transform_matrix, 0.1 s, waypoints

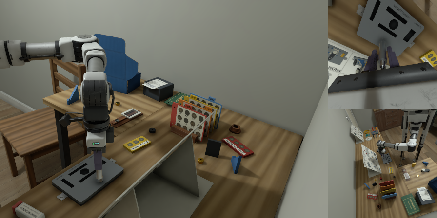R 599 -354 92, 0 0 -100, 14 99 0, 27. Base. Camera 552 -963 606, 32 82 -48, 95 -31 9
matrix: -0.990 0.144 0.003 0.599 0.144 0.990 -0.003 -0.354 -0.003 -0.003 -1.000 0.092; gripper: 0.027
base: 0.000 0.000 0.000

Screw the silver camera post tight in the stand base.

matrix: -0.820 -0.572 0.004 0.599 -0.572 0.820 0.001 -0.354 -0.004 -0.002 -1.000 0.092
